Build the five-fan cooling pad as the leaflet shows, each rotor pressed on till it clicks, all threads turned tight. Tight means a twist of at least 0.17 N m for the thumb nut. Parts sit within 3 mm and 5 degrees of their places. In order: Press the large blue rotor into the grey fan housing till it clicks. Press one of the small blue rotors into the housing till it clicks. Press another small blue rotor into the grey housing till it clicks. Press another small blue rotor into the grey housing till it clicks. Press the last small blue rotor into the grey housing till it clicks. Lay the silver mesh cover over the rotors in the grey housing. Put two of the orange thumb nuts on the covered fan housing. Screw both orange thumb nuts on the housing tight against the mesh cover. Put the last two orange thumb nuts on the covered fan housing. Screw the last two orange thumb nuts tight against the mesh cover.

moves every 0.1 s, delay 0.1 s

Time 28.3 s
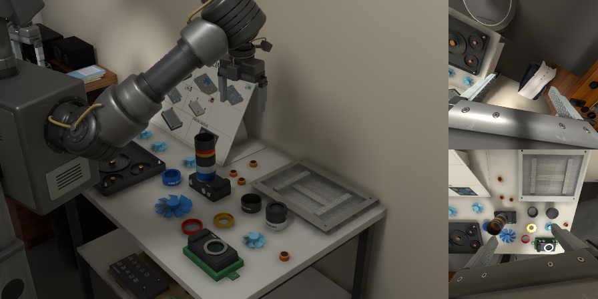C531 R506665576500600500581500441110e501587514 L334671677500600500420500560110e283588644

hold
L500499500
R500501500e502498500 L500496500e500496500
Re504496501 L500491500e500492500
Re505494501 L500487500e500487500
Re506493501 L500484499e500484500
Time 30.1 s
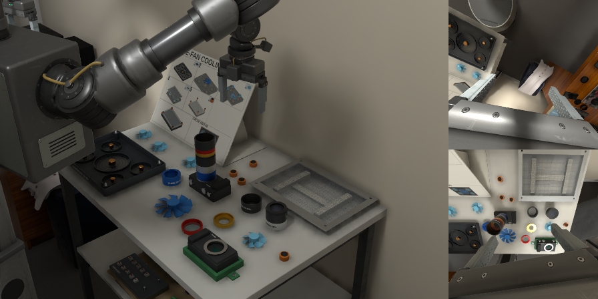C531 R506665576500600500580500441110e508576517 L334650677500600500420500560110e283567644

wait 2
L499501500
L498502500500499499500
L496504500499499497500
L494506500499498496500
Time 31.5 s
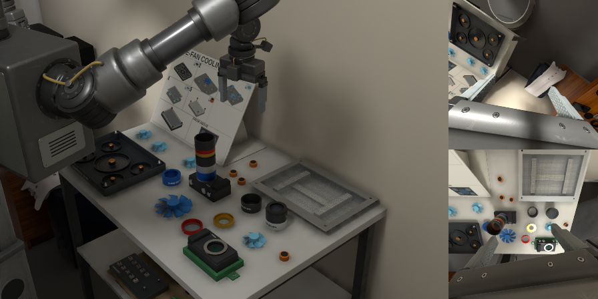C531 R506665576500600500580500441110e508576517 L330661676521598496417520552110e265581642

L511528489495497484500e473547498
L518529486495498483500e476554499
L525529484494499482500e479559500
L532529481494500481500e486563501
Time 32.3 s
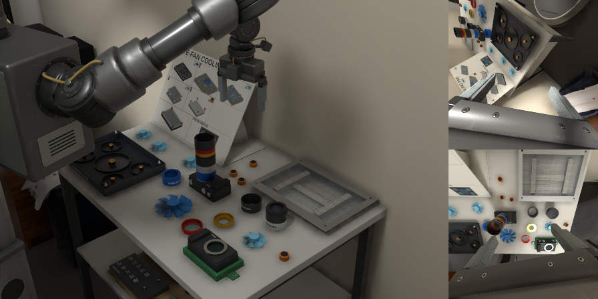C531 R506665576500600500580500441110e508576517 L348682665563576485436562545110e251622641

L562508466503517479500e528561513
L560505465508522480500e536551517
L556501466512525482500e541539520
L552498466516527483500e545529522
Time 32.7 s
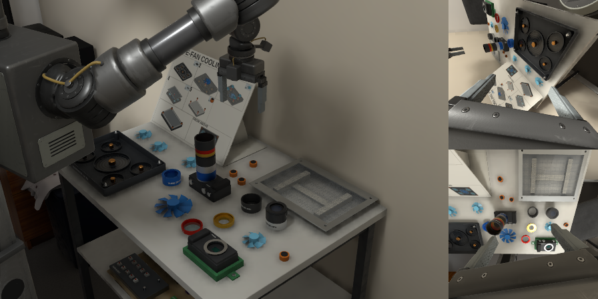C531 R506665576500600500580500441110e508576517 L372686653577557472467574558110e261648647

L548497466518528484500e548520523
L544496465520529485500e551512524
L540495466522530486500e553503525
L536496467524531486500e554495525
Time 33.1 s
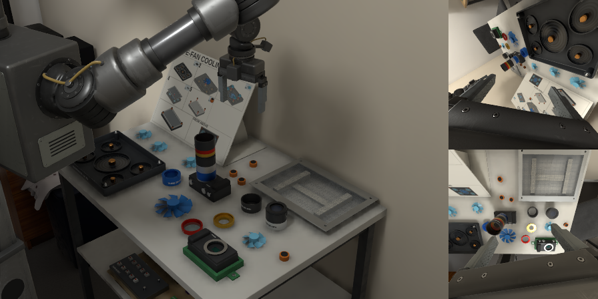C531 R506665576500600500580500441110e508576517 L391685640575549455507561579110e279657656

L531497469526532486500e554487524
L525498473527533487500e554478523
L519499478527533488500e551472520
L515501482527533489500e551465518
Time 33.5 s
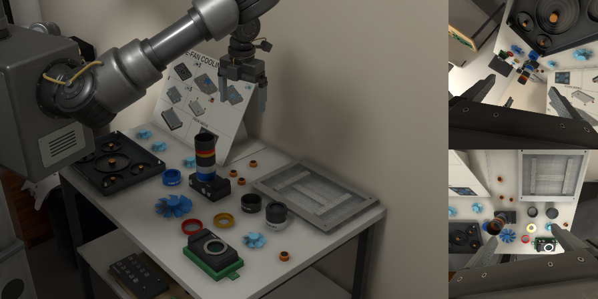C531 R506665576500600500580500441110e508576517 L404684629562555444550528582110e299653666

L511503487527533490500e547463514
L507503492527532492500e544458511
L504503498527531493500e543456508
L501503504526530495500e538454504
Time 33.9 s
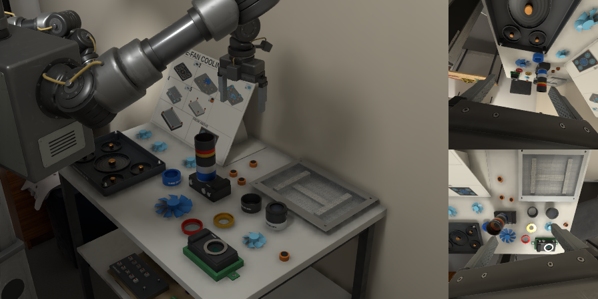C531 R506665576500600500580500441110e508576517 L409685623544569443583493555110e317639673

L499502509525530496500e535452502
L497501514523528498500e532452497
L496499518522526499500e527452495
L495496521521525500500e524454493
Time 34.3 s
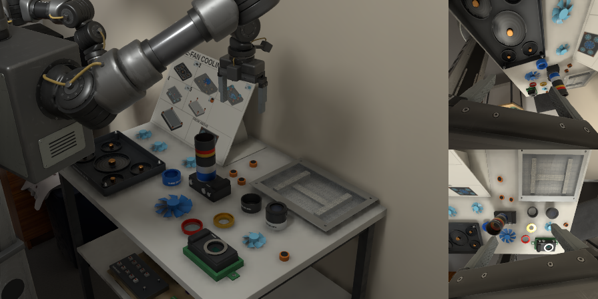C531 R506665576500600500580500441110e508576517 L409686626527585455596477514110e331622674

L493496523520523501500e521457491
L493493524519521502500e518459490
L492492525518519503500e515461489
L493491524516517503500e513465488
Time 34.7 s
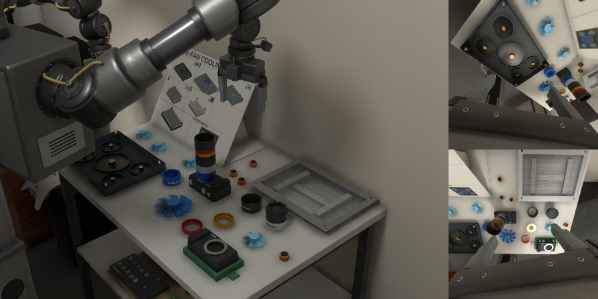C531 R506665576500600500580500441110e508576517 L407684635514595473595480477110e339604671

L493490524514514503500e511467487
L493490522512512504500e509471488
L493490520510510504500e507476489
L494491516509509503500e506481491
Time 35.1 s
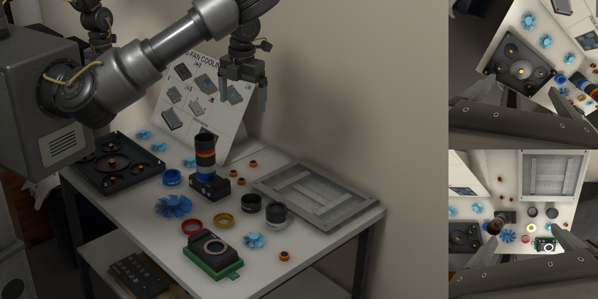C531 R506665576500600500580500441110e508576517 L404680644505599489589491456110e344592666

L496492514507507502500e504484492
L497494510505505502500e503488494
L498496507503503502500
hold
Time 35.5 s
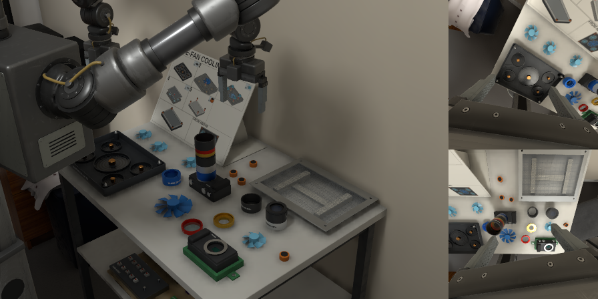C531 R506665576500600500580500441110e508576517 L402677649501600498584498446110e345586663

hold
hold
R489511493500497500460e508512495 L494505517
R478524485500493500460e513521490 L489509536
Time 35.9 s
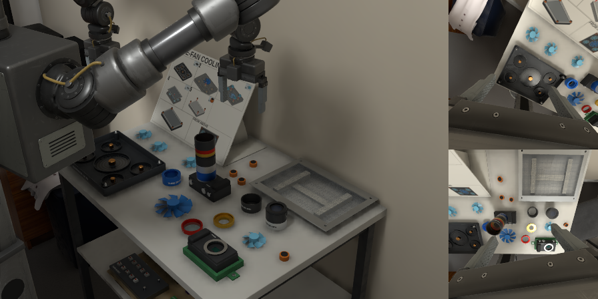C531 R506665576500600500580500441110e508576517 L402677650500600500584500445110e346585663

R468537477500482500460e514524490 L485513555
R463542476500472500460e510521496 L483515563
R458546476500463500464e512528502 L482516568501500499500
R456547480500459500500e512534513 L481516566
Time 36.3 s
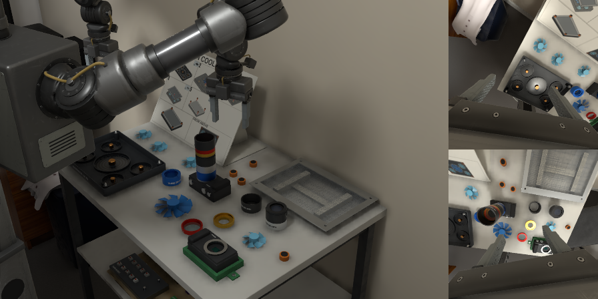C531 R496677568500600500591500458070e513584514 L396681667500600499584500445110e339589666

R455546487500456500500e508533527 L484513557
R455547494500455501500e502530540 L488510544
R453547501500455501500 L494506526
R453546507500457500500 L498503511
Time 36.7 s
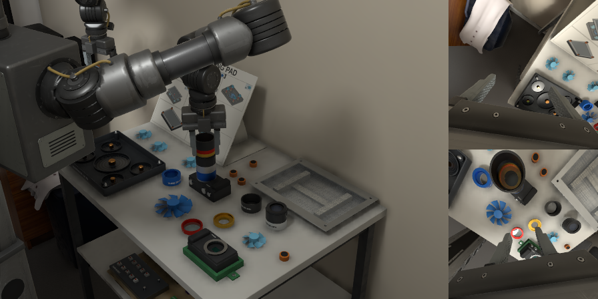C531 R482693562501600500600499507048e516596524 L390686687500600500584499445110e335594668

R454546512500461500500 L500500502
R458546512500468500500
R469543509500479501500
R481536505500489500500
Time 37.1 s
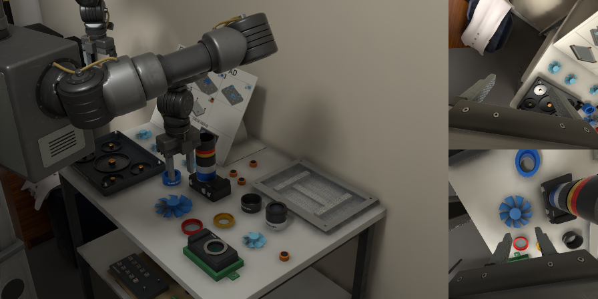C531 R462713565500600500579500562048e510611547 L389687692500600500584500445110e336594669

R493522502
hold
R500501500
hold
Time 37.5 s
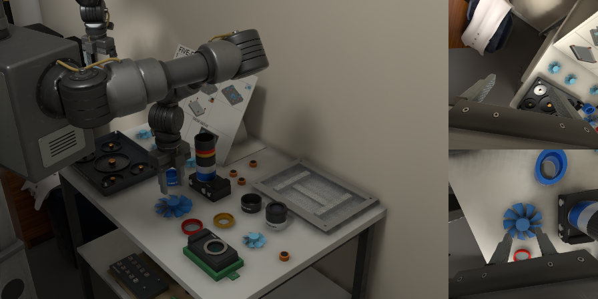C531 R457723566500600500572500569048e507621553 L389687692500600500584500445110e336594669

hold
R500515500
R500529500e499525501
R500536500e499532500
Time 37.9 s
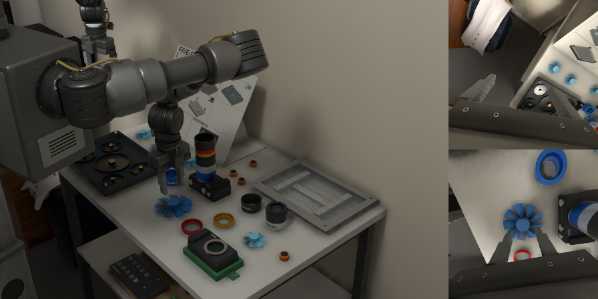C531 R457723567500600500572500569048e507623553 L389687692500600500584500445110e336594669

R500529501e500530496
R500518500e501521495
Re502509496
hold
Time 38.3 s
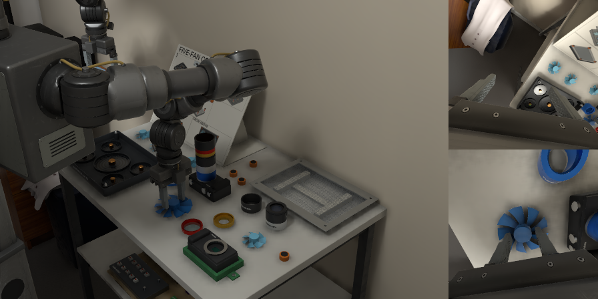C531 R457736567500600500572500569048e507634553 L389687692500600500584500445110e336594669

hold
hold
R500500500500500500460
R500500500500500500460
R499500500500500500460
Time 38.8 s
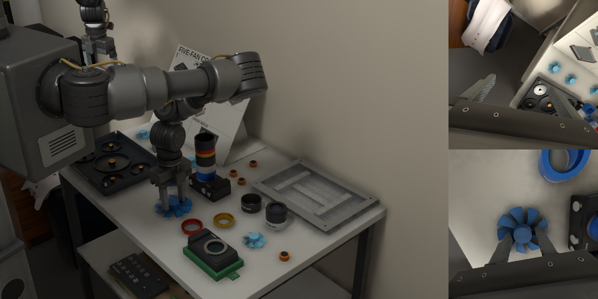C531 R457736567500600500572500569048e507634552 L389687692500600500584500445110e336594669

R499499500500500500463
hold
hold
R500490500
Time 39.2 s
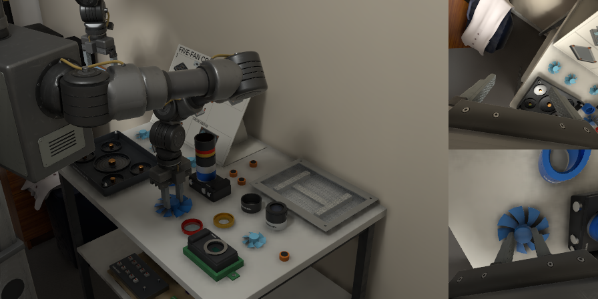C531 R457736567500600500572500569034e507634553 L389687692500600500584500445110e336594669

R499473501
R493457509
R481450521e484454526 Le499500500
R468459535e470461542
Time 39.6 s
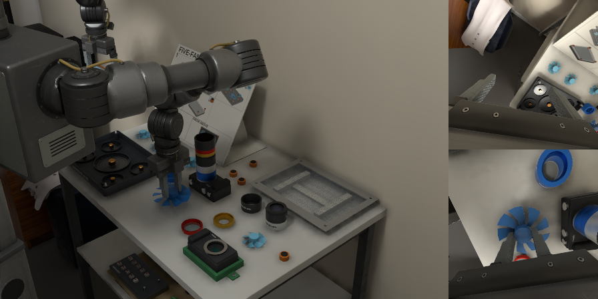C531 R455725569500600500572500569034e507627554 L389687692500600500584500445110e336594669

R458477547e459476551
R452492555e453492552
R449498558e450500549 L500500500
R449500558e448502544
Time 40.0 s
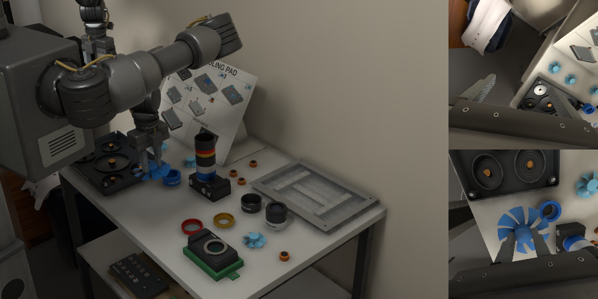C531 R439717586500600499572500569034e492616571 L389687692500600500584500445110e336594669

R450500557e446503539
R450500557e447503534
R450500557e444506530
R453505554e444509526
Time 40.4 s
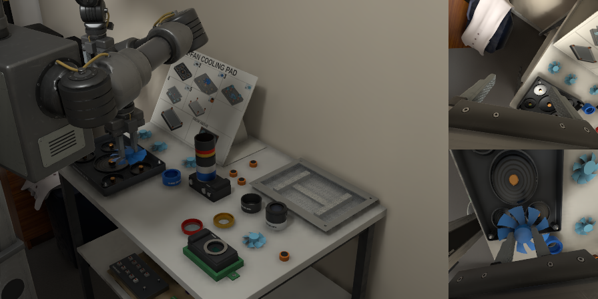C531 R421717605500600499572500569034e470618586 L389687692500600500584500445110e336594669

R458512548e446513522
R469519535e457516515
R484523519e476518507 Le501499500
R496520507e490515502
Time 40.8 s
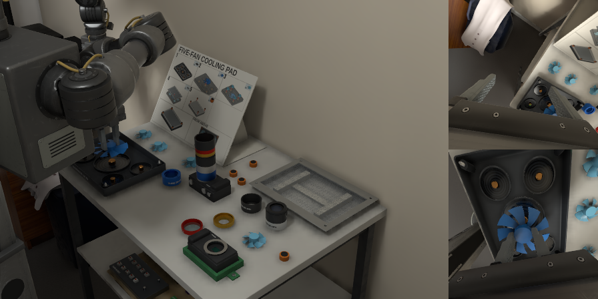C531 R403722624500600499572500569034e449622594 L388687692501600500584500445110e335595669

R501510502
hold
hold
hold
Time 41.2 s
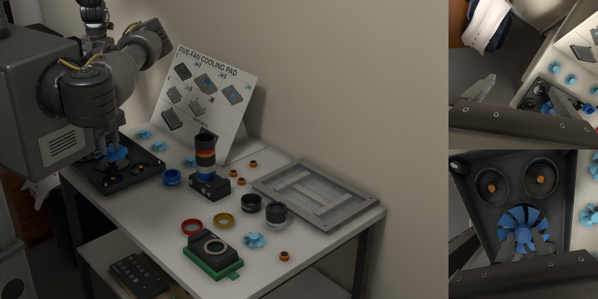C531 R403726625500600500572500569034e446626595 L389687692500600500584500445110e336594669

R500507500
R501513500
R501515500
R501512500e502514498
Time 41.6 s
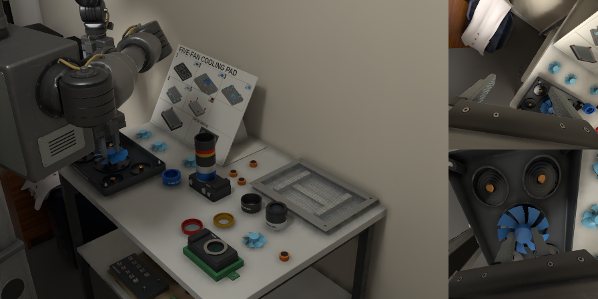C531 R403729625500600500572500569034e446628595 L389687692500600500584500445110e336594669

R500511500e503514497
R500512500e502516497
R500512500e501515497
R500513500501500500500e502516497
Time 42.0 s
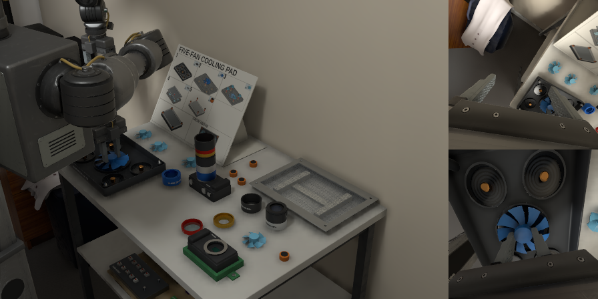C531 R403733625500600500572500569034e446633594 L389687692500600500584500445110e336594669

R500513500e500516498
R501516500e499517498
R501518499
R501517499
